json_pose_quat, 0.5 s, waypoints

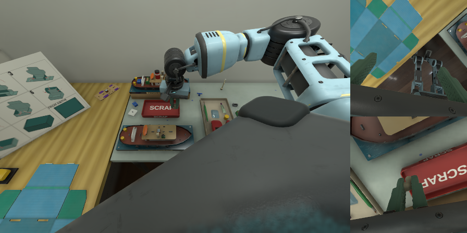R 471 -230 105, 0 0 -100, 67 74 0, 12. L 399 297 402, 0 0 -100, 0 -100 0, 110. Base. Head -32 54. Camera 168 -39 518, 49 -31 -81, -54 -84 0
{"right": {"position": [0.471, -0.230, 0.105], "rotation": [0.002, 0.361, 0.933, 0.000], "gripper": 0.012}, "left": {"position": [0.399, 0.297, 0.402], "rotation": [0.000, 1.000, 0.000, 0.001], "gripper": 0.110}, "base": [0.000, 0.000, 0.000], "head": [-0.566, 0.950]}

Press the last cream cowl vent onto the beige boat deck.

{"right": {"position": [0.432, -0.122, 0.114], "rotation": [-0.001, 0.278, 0.961, 0.000], "gripper": 0.009}, "left": {"rotation": [0.001, 1.000, 0.000, 0.001]}}
